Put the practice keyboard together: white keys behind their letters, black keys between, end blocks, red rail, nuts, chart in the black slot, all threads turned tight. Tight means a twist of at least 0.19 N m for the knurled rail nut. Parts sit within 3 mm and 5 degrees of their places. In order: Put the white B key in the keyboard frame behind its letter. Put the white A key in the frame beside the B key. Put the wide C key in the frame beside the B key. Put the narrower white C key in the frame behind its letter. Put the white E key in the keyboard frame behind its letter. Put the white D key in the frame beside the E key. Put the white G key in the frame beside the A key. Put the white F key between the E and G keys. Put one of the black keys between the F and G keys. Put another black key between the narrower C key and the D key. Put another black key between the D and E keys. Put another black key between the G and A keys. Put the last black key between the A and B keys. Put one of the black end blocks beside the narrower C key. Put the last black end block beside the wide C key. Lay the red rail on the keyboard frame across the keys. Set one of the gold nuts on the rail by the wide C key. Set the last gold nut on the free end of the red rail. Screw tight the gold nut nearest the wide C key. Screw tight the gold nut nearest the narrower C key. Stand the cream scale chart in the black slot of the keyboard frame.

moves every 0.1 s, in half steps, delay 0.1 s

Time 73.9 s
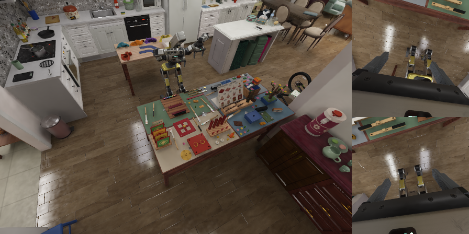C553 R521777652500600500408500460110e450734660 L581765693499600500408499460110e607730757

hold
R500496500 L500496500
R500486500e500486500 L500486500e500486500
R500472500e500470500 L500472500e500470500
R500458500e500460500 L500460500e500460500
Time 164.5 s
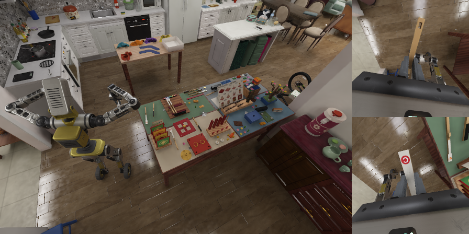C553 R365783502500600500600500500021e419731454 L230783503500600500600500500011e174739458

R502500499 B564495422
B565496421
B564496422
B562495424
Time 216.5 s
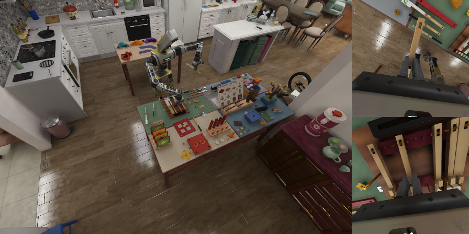C553 R516843547500600500409500459011e449765560 L570783648500600500422500437011e585739718

R498500501500500500506
hold
hold
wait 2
R500488500
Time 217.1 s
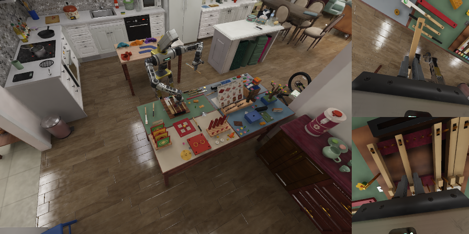C553 R516843547500600500409500459017e449765560 L570783648500600500422500437011e585739718

R500470500
R499444498500498500500
R496424498500496500500
R481422495500484500500e468456486
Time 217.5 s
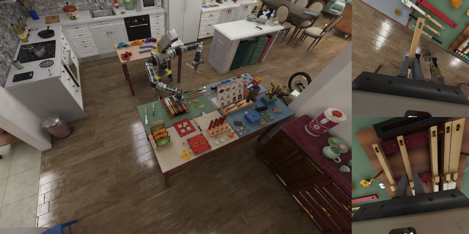C553 R516835547500600500409500458017e447760558 L570783648500600500422500437011e585739718

R461432493500468500504e456460485
R439456488500450500500e435468485
R424478485500436500500
R415492483501430502500
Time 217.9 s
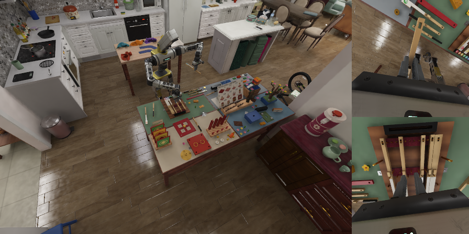C553 R506822545500600500425500434021e433753555 L570783648500600500422500437011e585740718

R417498482501428502500
R417502482500428500500
R415502483500430500500
R414500482501430502500e426490512
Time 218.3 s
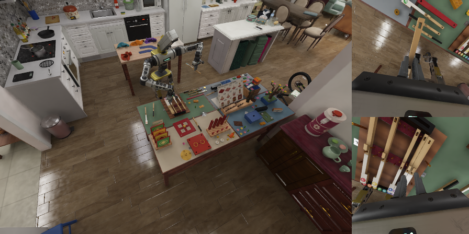C553 R487822541500600500470500405021e415752556 L570783648500600500422500437011e585740717

R414500482501428502500
R417500482500428500500
R417502482500428500500
R417502482500428500500
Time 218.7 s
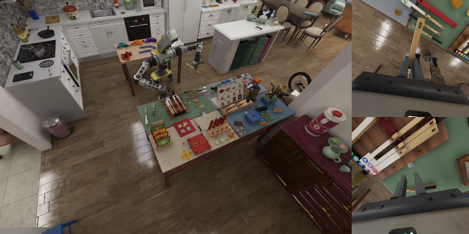C553 R468822537500600500523500403021e399751560 L570783648500600500422500437011e585739718

R415502483499428503500
R415500483499430503500
R417500482500428500500
R417500482500428500500
